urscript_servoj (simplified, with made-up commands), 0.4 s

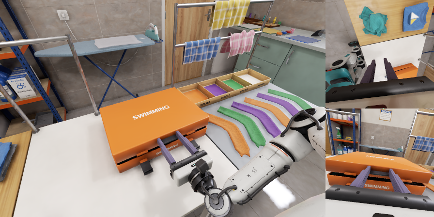R joints 59 52 -123 125 -49 -88 -61, 468 -205 907, 99 5 -11, 5 -100 -1, 70. L joints 78 86 -47 116 112 -103 -54, 354 355 1111, 14 -26 -96, 99 2 14, 31. Torso joints 382. Base. Head -24 40. Camera 148 -35 1361, 70 -31 -64, -41 -91 0
right: servoj([1.0299, 0.9114, -2.1381, 2.1879, -0.8552, -1.5340, -1.0695])
right: rq_move(116)
left: servoj([1.3677, 1.5050, -0.8223, 2.0275, 1.9623, -1.7951, -0.9361])
left: rq_move(193)
set_torso([0.382])
set_base([0.000, 0.000, 0.0000])
set_head([-0.4204, 0.6985])

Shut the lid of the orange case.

right: servoj([1.0060, 0.8823, -2.1458, 2.1554, -0.8525, -1.5528, -1.0597])
right: rq_move(126)
left: servoj([1.3657, 1.5080, -0.8237, 2.0278, 1.9623, -1.7918, -0.9394])
set_base([0.000, 0.000, 0.0003])
